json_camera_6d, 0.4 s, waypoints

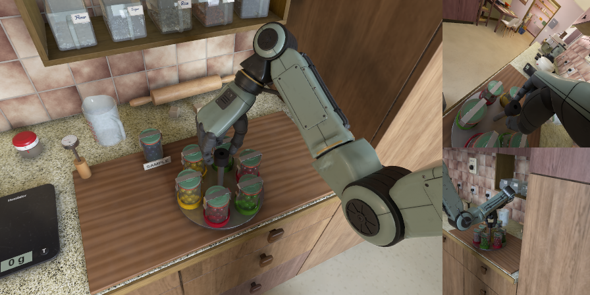R 0 14 670, -4 68 73, -86 35 -38, 25, tips 20 25 149, 20 87 150, 8 53 89, -14 49 79. Base. Camera 654, 4 -69 -73
{"arm": {"position": [0.000, 0.014, 0.670], "rotation": [0.514, 0.642, -0.570, -0.857, 0.351, -0.377], "gripper": 0.025, "thumb": [0.020, 0.025, 0.149], "index": [0.020, 0.087, 0.150], "middle": [0.008, 0.053, 0.089], "ring": [-0.014, 0.049, 0.079]}, "base": [0.000, 0.000, 0.000]}

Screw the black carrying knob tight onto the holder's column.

{"arm": {"position": [0.001, 0.014, 0.669], "rotation": [0.514, 0.637, -0.575, -0.857, 0.352, -0.376], "gripper": 0.025, "thumb": [0.020, 0.025, 0.149], "index": [0.020, 0.087, 0.150], "middle": [0.007, 0.053, 0.089], "ring": [-0.013, 0.048, 0.078]}, "base": [0.000, 0.000, 0.000]}
